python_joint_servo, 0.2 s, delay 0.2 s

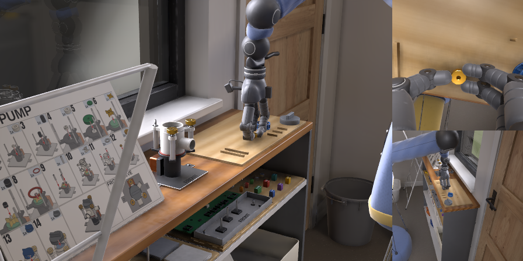R joints 118 32 -118 127 -66 11 -101, 599 -122 880, 0 0 -100, 21 -98 0, 15, tips 0 -21 159, 15 17 160, -15 16 160. Torso joints 579. Camera -175 1274 1427, 54 -78 -32, -82 -57 0
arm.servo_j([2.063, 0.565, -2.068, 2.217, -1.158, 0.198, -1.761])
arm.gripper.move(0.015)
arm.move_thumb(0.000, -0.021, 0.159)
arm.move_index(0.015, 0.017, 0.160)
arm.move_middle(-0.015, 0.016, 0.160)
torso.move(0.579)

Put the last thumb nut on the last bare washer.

arm.servo_j([2.085, 0.569, -2.052, 2.218, -1.172, 0.228, -1.761])
arm.gripper.move(0.000)
arm.move_thumb(0.000, -0.018, 0.158)
arm.move_index(0.015, 0.014, 0.159)
arm.move_middle(-0.015, 0.014, 0.159)
